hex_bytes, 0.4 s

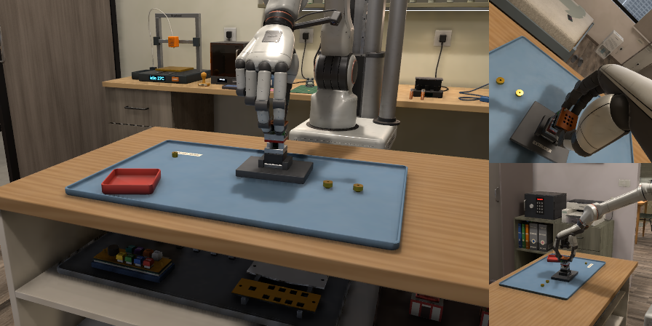R 66 196 890, -1 100 -2, -31 -3 -95, 37, tips 22 36 177, 34 94 179, 9 95 178, -14 57 94, -30 55 85. Base. Camera 312, 0 30 95, 100 -1 0

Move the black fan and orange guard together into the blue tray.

800800800800800800D9A80B89F7DE7F67C27EB8047CE7ED8027FF7CF8037FF7C8800800800
